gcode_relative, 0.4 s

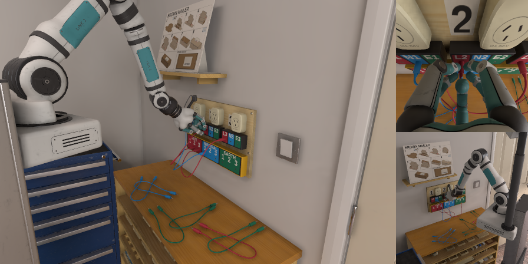R 671 -107 306, 71 -31 -62, -70 -34 -63, 21, tips 0 -18 147, 18 -6 147, 9 14 147, 12 -17 93, -16 -5 147. Camera -250 -697 593, 81 53 -26, 55 -84 2

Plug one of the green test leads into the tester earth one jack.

G91 G1 X-18.7 Y7.8 Z17.2 A0.0 B0.9 C-0.2 S21.3
